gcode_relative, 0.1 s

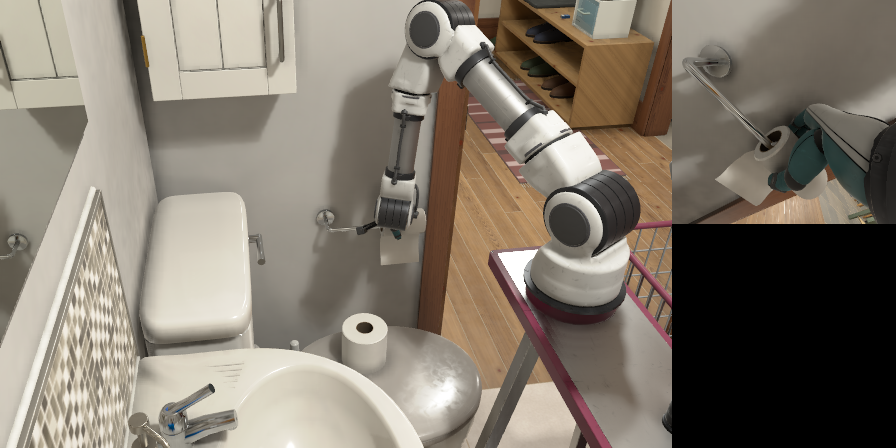R 491 -555 740, -31 -33 -89, 1 -94 34, 53, tips 15 13 124, 20 79 125, 4 82 125, -13 81 122. Camera 825 758 1634, -12 -82 -55, -99 14 0

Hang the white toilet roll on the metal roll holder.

G91 G1 X15.4 Y0.4 Z0.1 A0.0 B0.0 C0.0 S37.9
